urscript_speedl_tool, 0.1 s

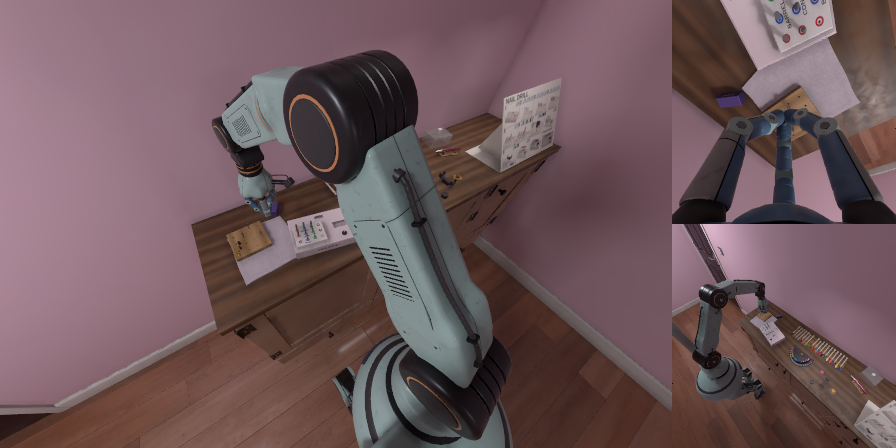R -210 500 451, 0 100 1, -57 0 -82, 0, tips 0 -7 147, 6 3 147, -6 4 146. Base. Head -31 52. Camera 645, 0 78 62, 100 0 0

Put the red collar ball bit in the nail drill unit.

speedl(in_tool([0.253, -0.029, -0.003, 0.03, 0.00, 0.06]), a=5)
rq_move(255)
set_thumb([0.000, 0.000, 0.000])
set_index([0.000, 0.000, 0.000])
set_middle([0.000, 0.000, 0.000])
set_base([0.000, 0.000, 0.00])
set_head([0.00, 0.00])
